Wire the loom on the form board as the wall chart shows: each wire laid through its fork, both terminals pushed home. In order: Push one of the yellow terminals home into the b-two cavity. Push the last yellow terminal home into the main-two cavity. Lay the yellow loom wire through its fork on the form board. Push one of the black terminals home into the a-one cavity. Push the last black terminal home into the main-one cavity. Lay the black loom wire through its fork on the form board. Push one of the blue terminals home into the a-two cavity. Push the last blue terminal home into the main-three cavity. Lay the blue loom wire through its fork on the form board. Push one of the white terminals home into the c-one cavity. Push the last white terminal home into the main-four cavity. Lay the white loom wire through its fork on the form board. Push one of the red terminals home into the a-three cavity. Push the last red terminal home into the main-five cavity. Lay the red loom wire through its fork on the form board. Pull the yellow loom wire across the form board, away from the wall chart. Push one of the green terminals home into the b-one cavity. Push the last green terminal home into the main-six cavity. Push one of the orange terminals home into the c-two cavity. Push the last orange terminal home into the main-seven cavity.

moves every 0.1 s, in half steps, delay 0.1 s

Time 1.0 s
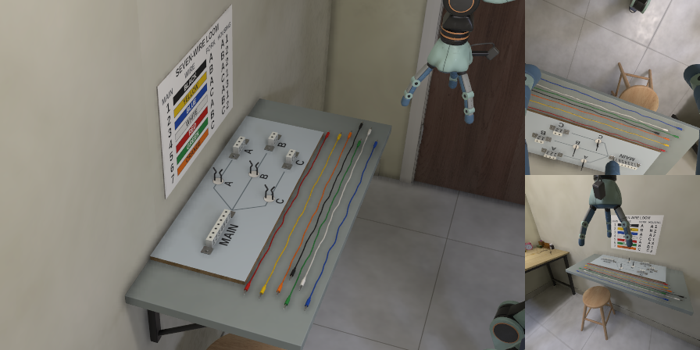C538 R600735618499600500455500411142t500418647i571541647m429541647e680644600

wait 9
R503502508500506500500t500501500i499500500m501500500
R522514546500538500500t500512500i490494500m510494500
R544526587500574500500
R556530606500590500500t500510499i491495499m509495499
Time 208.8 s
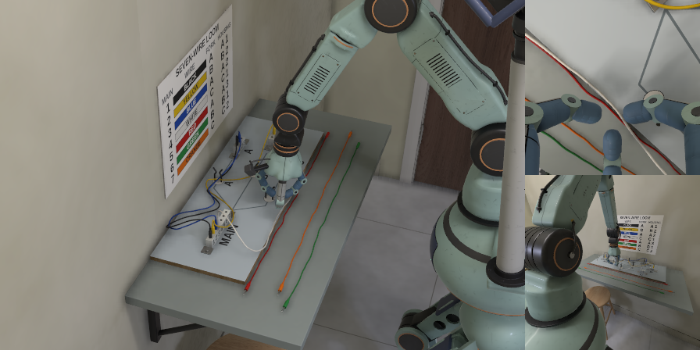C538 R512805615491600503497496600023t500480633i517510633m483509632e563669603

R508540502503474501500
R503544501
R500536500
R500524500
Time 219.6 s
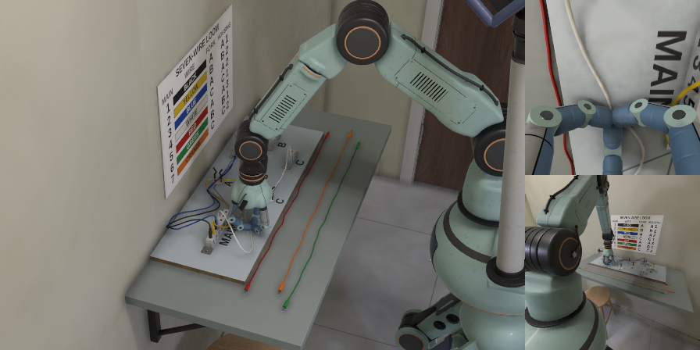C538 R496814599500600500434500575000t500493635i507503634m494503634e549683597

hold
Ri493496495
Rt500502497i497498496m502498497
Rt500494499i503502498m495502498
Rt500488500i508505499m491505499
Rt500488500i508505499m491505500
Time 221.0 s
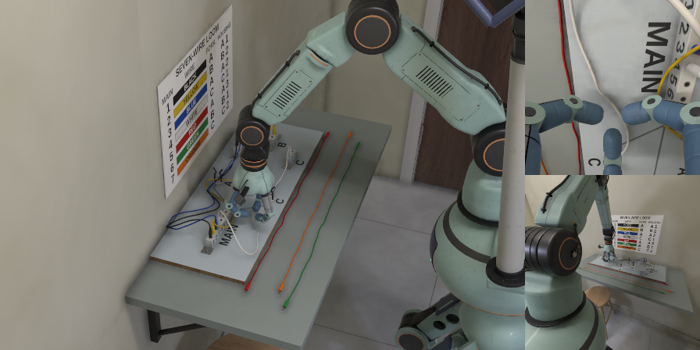C538 R497803601500600500434500576020t500482632i516509632m485509633e554677597

R525422551500522500500
R532444568500542500500
R541472584501564497500
R546490595501578497500
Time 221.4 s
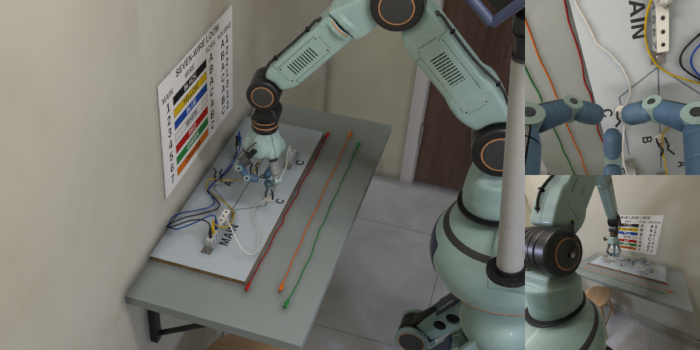C538 R503788614499600500454500589020t500482632i516509632m485509633e565667601

R549500600502584499500
R551500601502586499500
R551500598502586499500
R551500598502586499500
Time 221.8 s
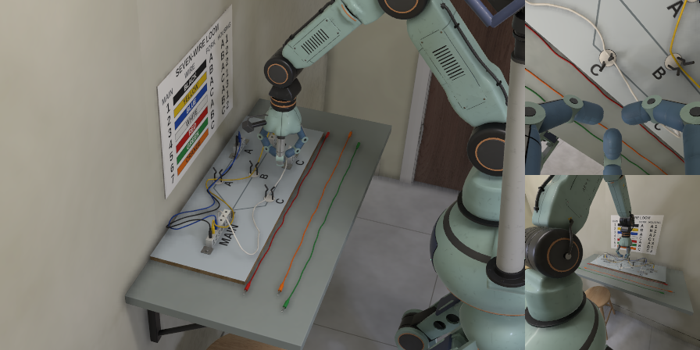C538 R514787636500600499517501599020t500482632i516509632m485509633e570665609

R549500600502586499500
R551500601502586499500
R551500598502584499500
R549500600502584499500
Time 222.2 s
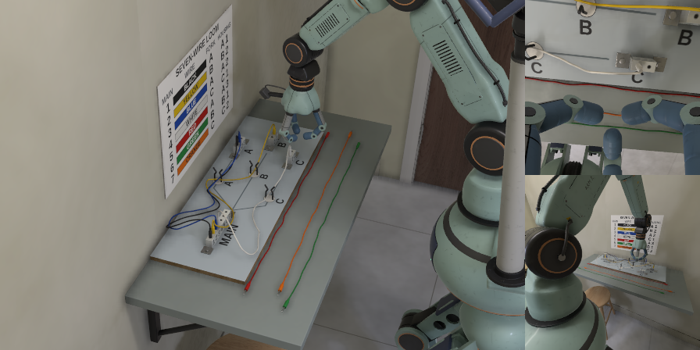C538 R525787658500600499575501567020t500482632i516509632m485509633e575665619

R548502598502584499500
R549502600502586499500
R550504597502582499500
R548510593502578499500
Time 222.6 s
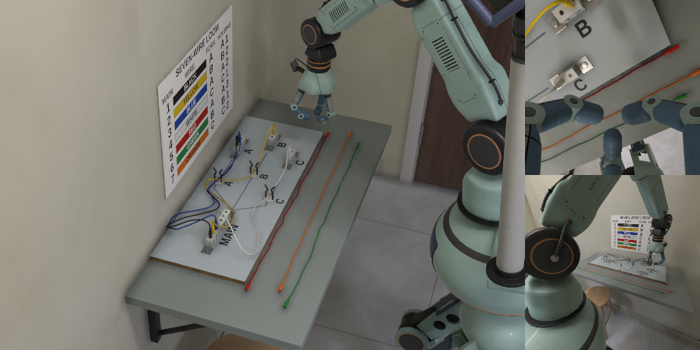C538 R536788680500600499600501507020t500482632i516509632m485509633e578668629

R543530582502560499500
R536554573502540499500
R531578562502520499500
R526588548502506499500
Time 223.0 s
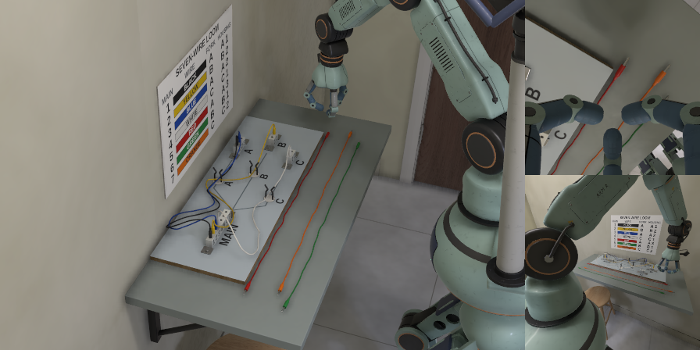C538 R545796698500600499594500467020t500482632i516509632m485509633e580676641

R514560527
hold
hold
hold
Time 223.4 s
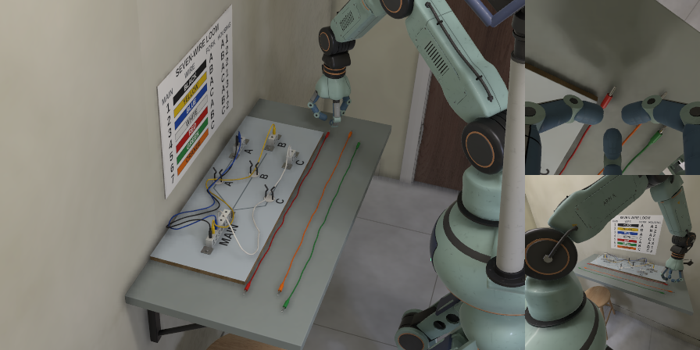C538 R548806703500600499594500466020t500482632i516509632m485509633e579685649

hold
hold
R501526504
R503550508
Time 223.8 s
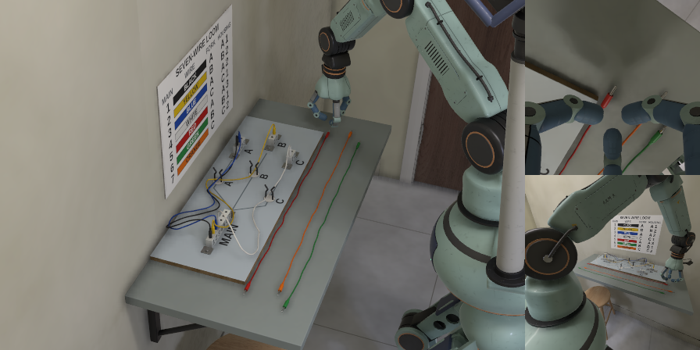C538 R547807703500600500594500466020t500482632i516509632m485509633e579684649

R502548506
R501534504
R500526500
R500520500
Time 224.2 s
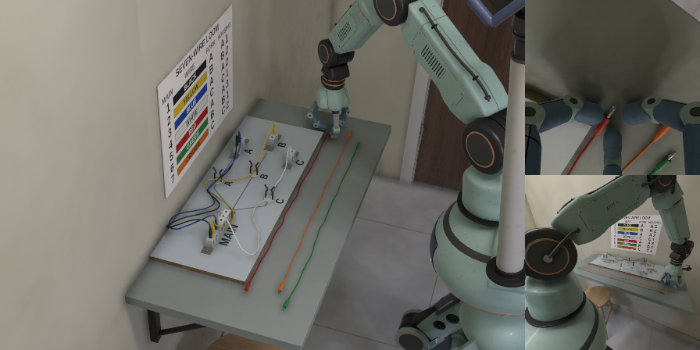C538 R548816705500600500594500466020t500482632i516509632m485509633e577691652

hold
R500504500
Ri500500501
hold
Rt500504501i497498501m504498501
Ri496498501
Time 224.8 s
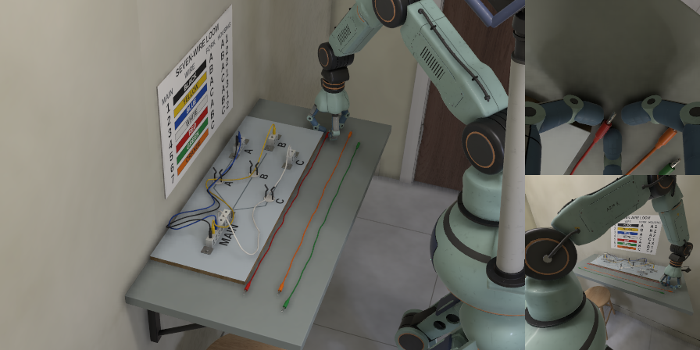C538 R548818705500600500594500466019t500482632i515509632m485509632e577692653

Rt500504500i496498500m504498500
Rt500504500i496497500m504497500
Rt500504500i496497500m504497500
Rt500499500m504497500
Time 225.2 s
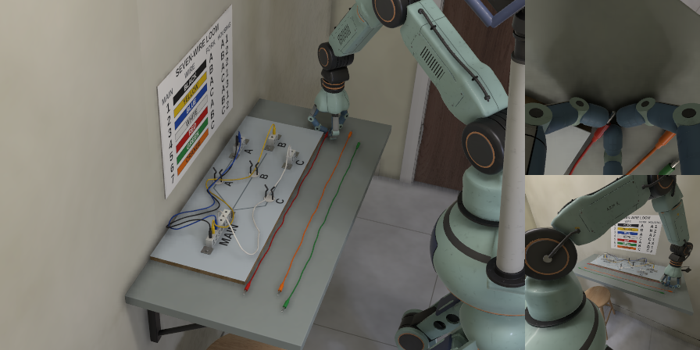C538 R548818705500600500594500466008t500488632i510506632m490507632e577692653

Ri496498500m500499500
Rt500501500i499499499m502498499
R502504503t500504499i498499498m503498498
R507502517
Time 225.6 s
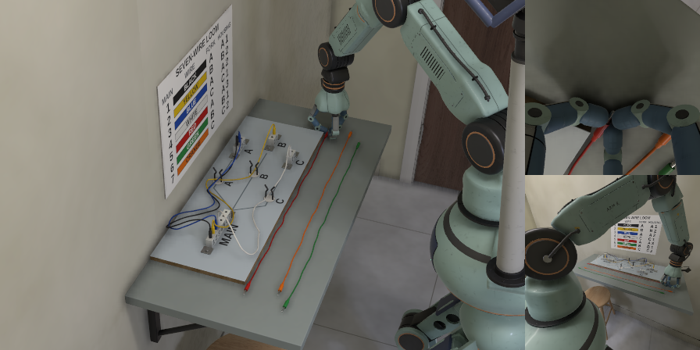C538 R548818705500600500594500466005t500487632i507504632m491506632e577692653

R511502529
R508502522
hold
R501500502
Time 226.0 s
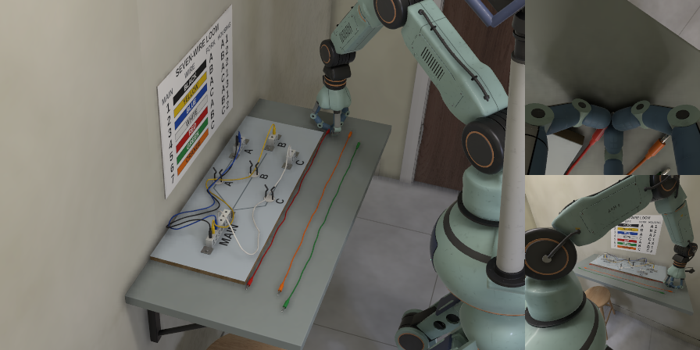C538 R549818709500600500594500466003t500489632i507505631m492506632e578694655

hold
hold
Rt500500499i501500500m500499499
Rt500496500i506503501m495501500
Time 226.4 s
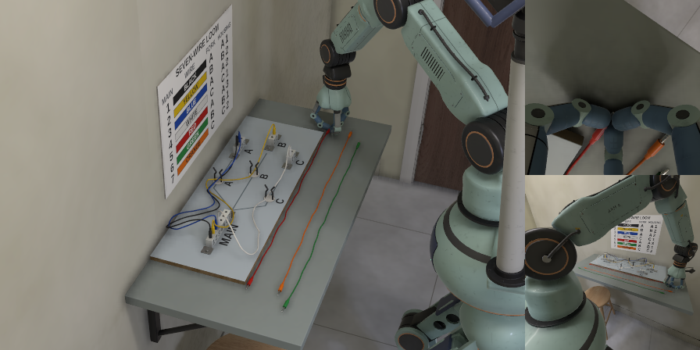C538 R549818709500600500594500466003t500489632i507505631m492506632e578694655

Rt500493501i508504502m493503501
Ri507504501m493503501
Rt500495501i505503501
Rt500497501i504502501
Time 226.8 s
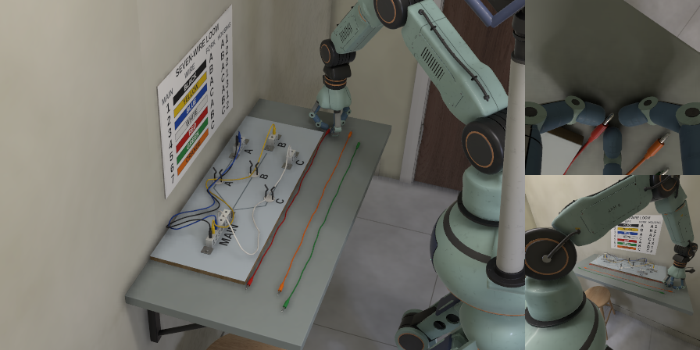C538 R549818709500600500594500466017t500483632i514508632m486508632e578694655

hold
R501502497i503501501
R497498492
R494494485
R493500483i499500500
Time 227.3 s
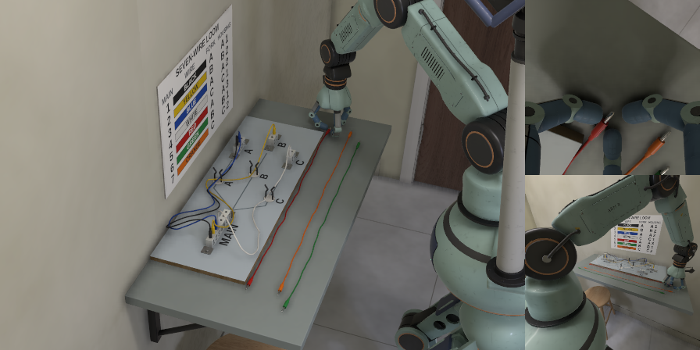C538 R549818708500600500594500466022t500481633i517509633m484509632e578693655

R494508485t500501500
hold
R498504497t500501500
R499504498i499500500
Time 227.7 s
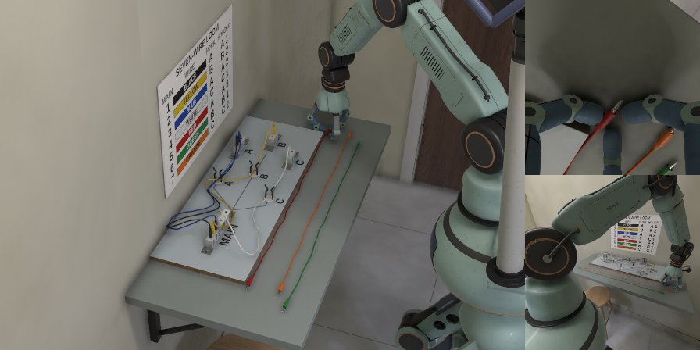C538 R548818705500600500594500466021t500482632i516509632m484509632e577692653

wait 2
R501502497t500500501i499500501
R499500496m500500501
R498502497
R498504497t500499501
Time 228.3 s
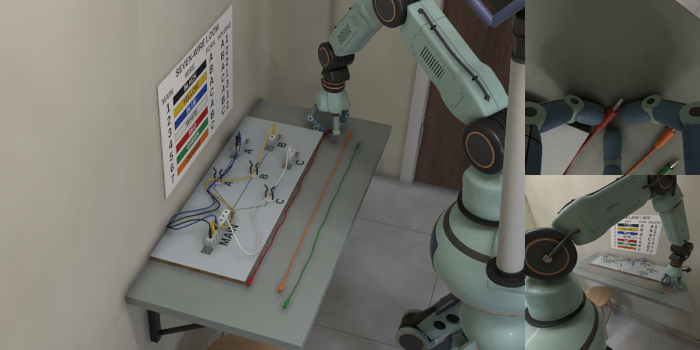C538 R548818705500600500594500466020t500483632i515509633m484509632e577692653

hold
hold
hold
Rt500504500i496497500m504497500
hold
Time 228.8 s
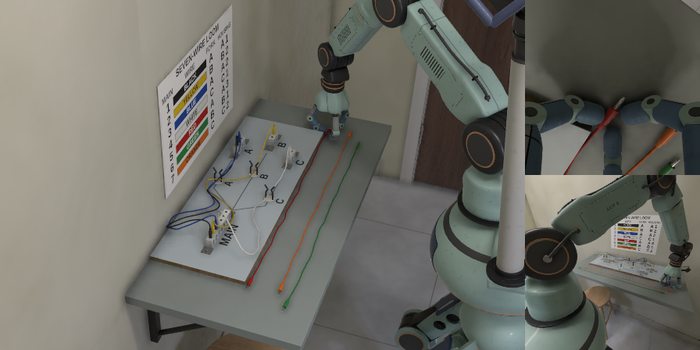C538 R548818704500600500594500466019t500483633i515509633m485509633e577692653

Rt500504500i496497500m504497500
Rt500504500i496498500m504498500
Rt500499500i501500500m504498500
Ri501501500m504498500
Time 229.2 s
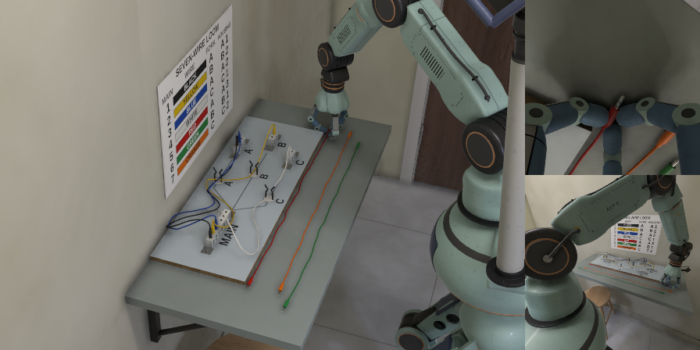C538 R547818704500600500594500466009t500487633i511506633m490506633e577692653

Rm504497500
Rm504497500
Rt500501500i499499500m500499500
Rt500503499i496498498m502499498
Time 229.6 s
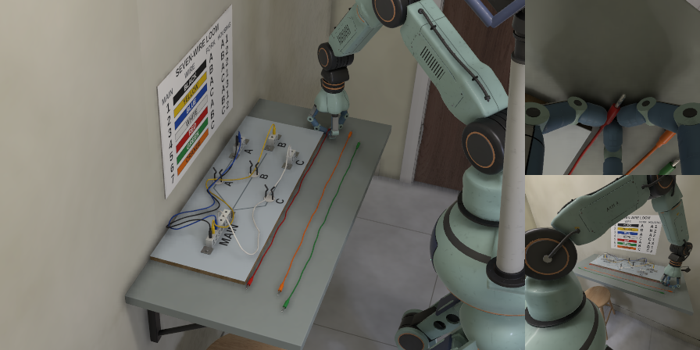C538 R548818704500600500594500466008t500485632i512507632m494504632e577692653

Rt500505497i494496496m504497496
hold
R501498497t500504498i497497498
R498488490i497497498m504496497
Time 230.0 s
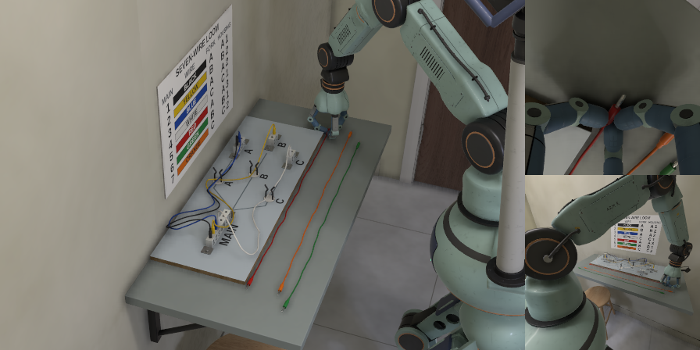C538 R548818704500600500594500466005t500487631i508506631m494504631e577692653

R491482477
R487484463t500504498i496497497
R485490454499494498500
R481490440497482495500
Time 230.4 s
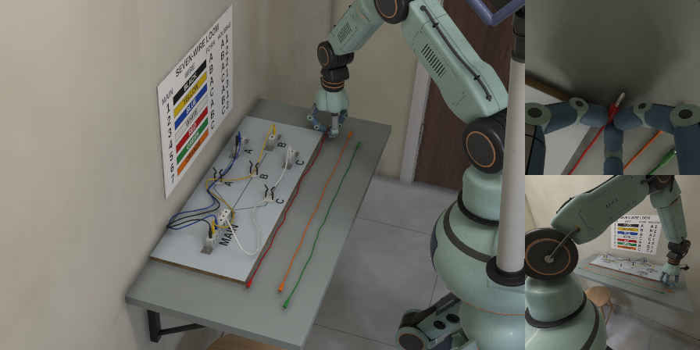C538 R547815702500600501594500466004t500487632i508506631m494504632e577689650

R481486430495462489500
R496494488502500499500 B500500500
hold
hold
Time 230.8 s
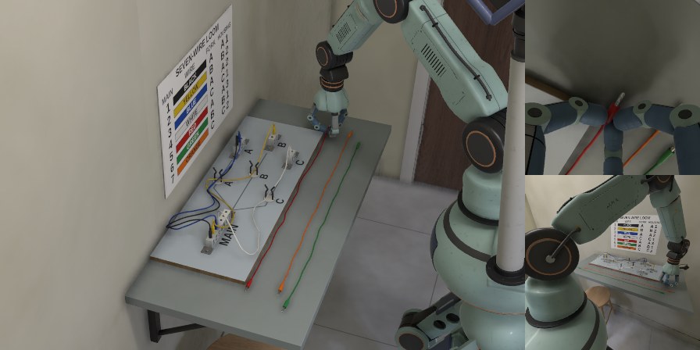C538 R547815701502600502594499467004t500487632i508506631m494504632e576688650

hold
hold
Rt500503499i498497498m504497497
Ri499498498m503497497
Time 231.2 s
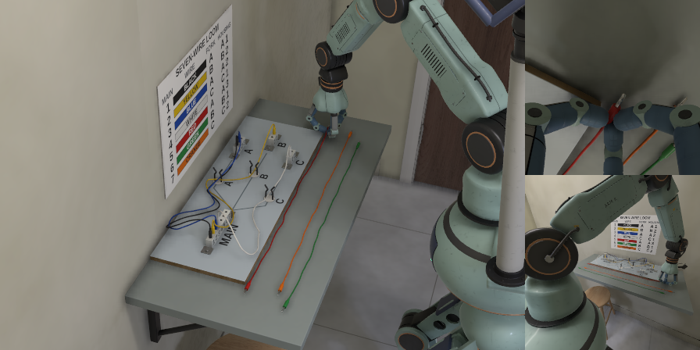C538 R546814700501600502595499469004t500487632i508506631m494504632e576687649

hold
R494500485500498500500t500502499i498498498
R488498465499494498500
R489496459498476494500
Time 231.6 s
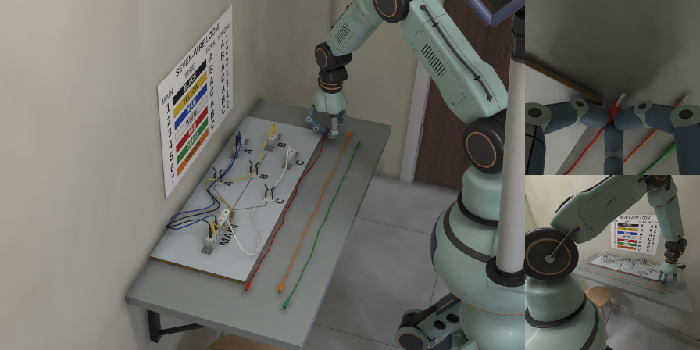C538 R546814698501600502595499470004t500487632i508506631m495505632e576687649

R495496465496456488500
R499496474495436482500
R503494481493420476500
R506494484490414475500
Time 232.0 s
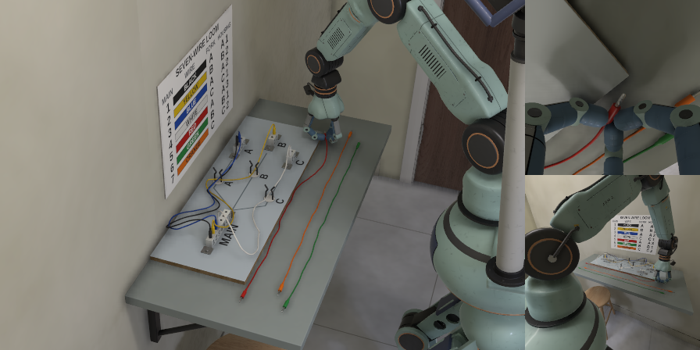C538 R545813691512599502599488509004t500487632i508506631m495505632e573686645

R507494485487414475500t500503499i497497497m504497496
R507494483482414474500i496497497m505496496
R507494483478416472500
R504498488477424474500
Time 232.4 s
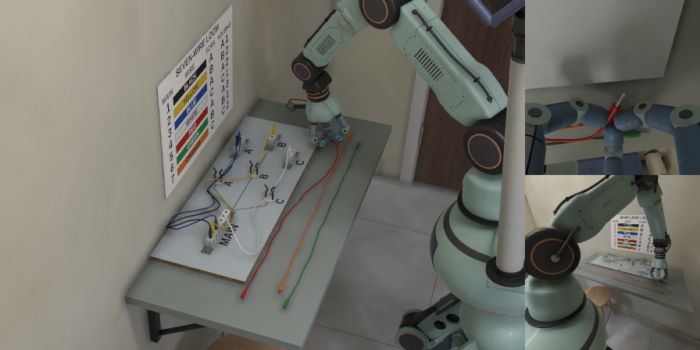C538 R547812687529596504568476569004t500487632i508506631m495505632e568687642

R502502489480434478500m505496495
R495510493487456485500
R490520500494478492500
R485518503498492497500t500502500i498498498m503497497
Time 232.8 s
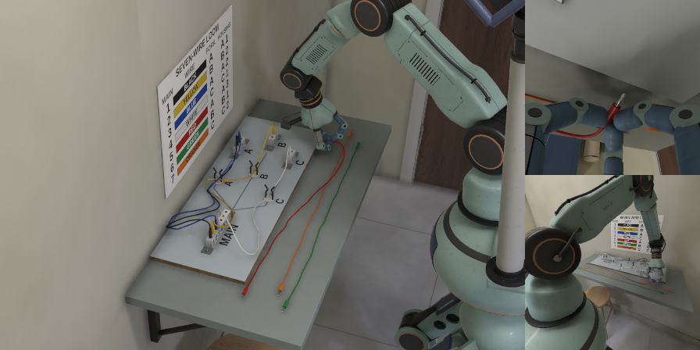C538 R547813685540591508530479593004t500487632i508506631m495504632e564691640

R482506505
R482496503500498503500
R481494501499498508500m505497496
R481492501496496522500i499498499
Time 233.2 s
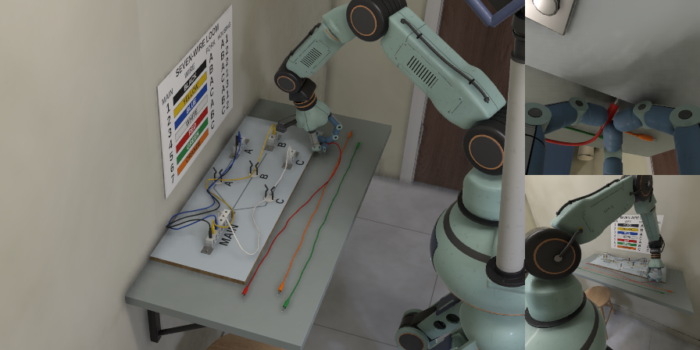C538 R544814686540591508527480594005t500486633i507506630m493504632e562694640

R484490501493494532500m506497495
R488490504490492538500t500503498i498498499m506496495
R490488507489488540500
R492488510491490536500t500505498i496498498m507494494
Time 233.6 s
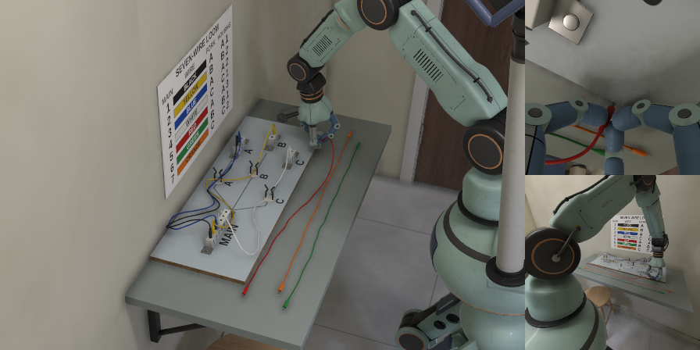C538 R540812686517599504525492596004t500486633i508504630m494506632e567687641

R491488511492492527500t500506496m505495496
R491472509494494516500t500504498
R495448503t500501501i500502503m500500502
R500458500t500503502i498501503m501499502
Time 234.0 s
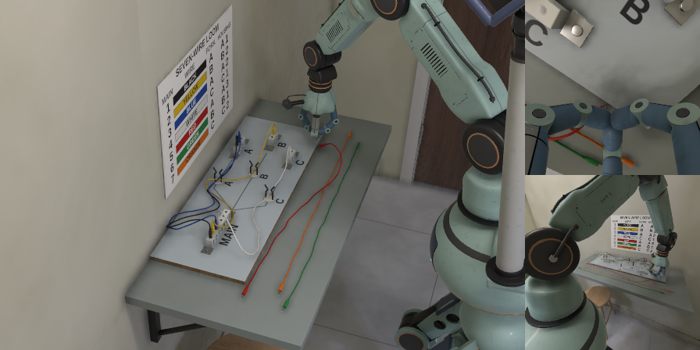C538 R538806688500600500520500598000t500490631i508502630m495503631e573682642

R502482499t500504501i497500502
R501498502500500500500t500506500i495499501
Rt500503498i496499498m504497497
Rt500504497i495498497m505497496
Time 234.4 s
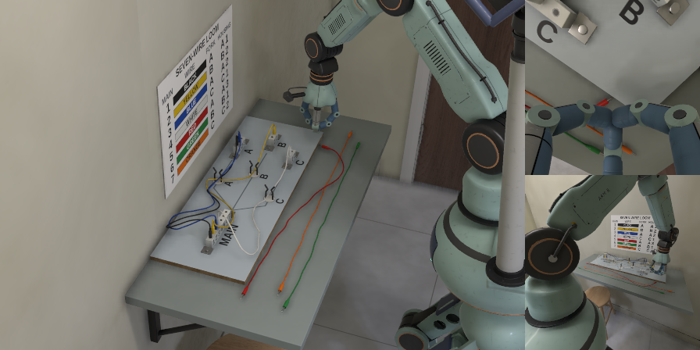C538 R538802688500600500520500598000t500492635i507504634m494504634e575678640

hold
Rt500504497
hold
hold
